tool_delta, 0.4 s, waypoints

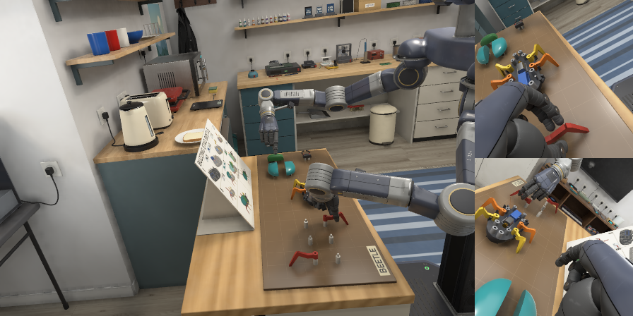R 89 539 1206, -1 97 -25, -3 -25 -97, 62, tips 15 -6 124, 15 99 125, 6 44 74, -10 40 66, -22 39 59. L 231 611 826, 25 97 -1, -3 0 -100, 18, tips 15 -30 124, 23 -63 125, 7 -63 125, -10 -40 66, -21 -39 60. Base. Camera 1480, -5 42 91, 99 12 0

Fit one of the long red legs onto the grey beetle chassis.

R500500500500500500501t500500500i500500500m500500500r500500500l500500499 L500500500500500500488t500494501i500507500m500509500r500500500l500500499
